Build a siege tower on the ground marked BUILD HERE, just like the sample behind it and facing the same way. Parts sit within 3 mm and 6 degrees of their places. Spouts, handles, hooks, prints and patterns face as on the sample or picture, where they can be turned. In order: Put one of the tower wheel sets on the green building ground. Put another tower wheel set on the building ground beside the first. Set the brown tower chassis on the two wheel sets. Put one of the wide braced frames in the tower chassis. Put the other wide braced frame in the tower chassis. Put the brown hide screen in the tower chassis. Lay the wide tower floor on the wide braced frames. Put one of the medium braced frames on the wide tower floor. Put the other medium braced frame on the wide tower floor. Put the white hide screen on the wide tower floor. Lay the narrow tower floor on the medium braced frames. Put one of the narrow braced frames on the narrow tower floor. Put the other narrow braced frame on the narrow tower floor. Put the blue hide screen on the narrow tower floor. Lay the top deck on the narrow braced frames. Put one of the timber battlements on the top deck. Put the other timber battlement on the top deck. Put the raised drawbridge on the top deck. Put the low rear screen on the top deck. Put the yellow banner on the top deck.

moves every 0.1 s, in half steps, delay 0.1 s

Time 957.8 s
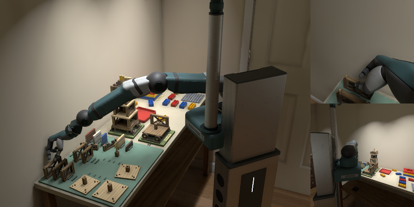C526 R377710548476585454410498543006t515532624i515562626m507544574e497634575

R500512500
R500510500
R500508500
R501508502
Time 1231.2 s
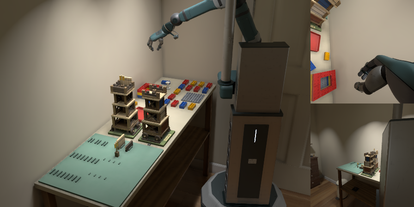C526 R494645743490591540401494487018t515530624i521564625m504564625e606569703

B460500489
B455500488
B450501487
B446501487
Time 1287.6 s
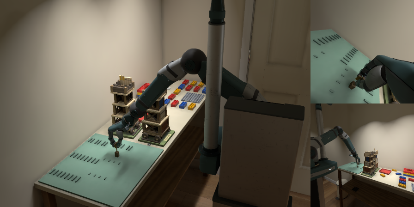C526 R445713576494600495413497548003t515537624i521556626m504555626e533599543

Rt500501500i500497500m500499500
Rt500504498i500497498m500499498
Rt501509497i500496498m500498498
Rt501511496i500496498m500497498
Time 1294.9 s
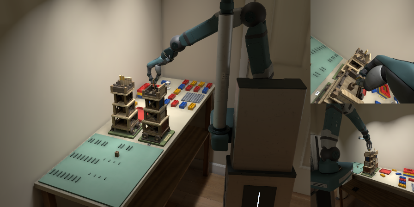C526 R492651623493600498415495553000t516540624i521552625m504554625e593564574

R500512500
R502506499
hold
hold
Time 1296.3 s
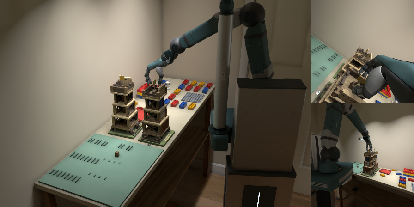C526 R492653623493600498415495553050t515513625i521580626m504577626e593564574

Rt500493499
Rt500495499
hold
Rt500498500
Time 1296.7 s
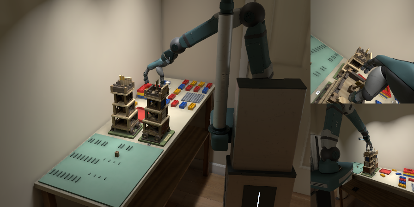C526 R492653623493600498415495553074t515502624i521591626m504590626e593564574

R500496500
R500482500
R500464500t500500501
R502452499t500501501
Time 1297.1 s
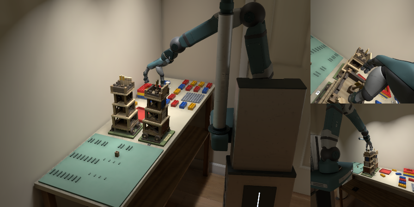C526 R492652623493600498415495553075t515500624i521591626m504590626e593564574

R501448495t500502500
R500456472500494500500t500502500
R500466444500488500500t500502500
R503486415500482500500
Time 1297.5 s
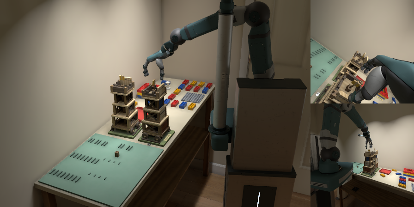C526 R492642620493600498415495552074t515502624i521591626m504590626e597563571

R504504396500478500500
R502514388500476500500
R501516391500476500500
R500512409500480500500
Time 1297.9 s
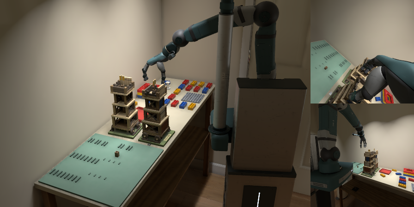C526 R493641601493600497408495538073t515503625i521591626m504590626e604562567

R501508434500486500500
R499504463
hold
R499502494499500498500
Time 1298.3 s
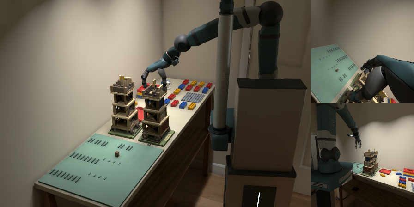C526 R494643587493600497404494528073t515503625i521591626m504590626e607562566

hold
R499500498500500500500
hold
hold
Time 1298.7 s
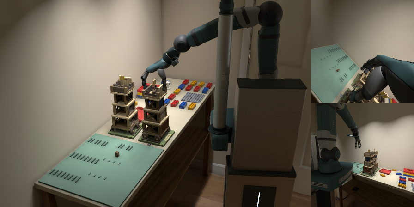C526 R494643587494600496404495528073t515503625i521591626m504590626e607562567

hold
hold
hold
hold
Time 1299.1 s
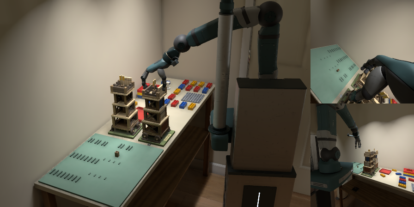C526 R494643587494600496404495528073t515503625i521591626m504590626e607562567

hold
hold
hold
hold
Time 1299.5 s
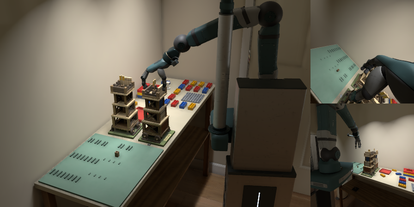C526 R494643587494600496404495528073t515503625i521591626m504590626e607562567

done
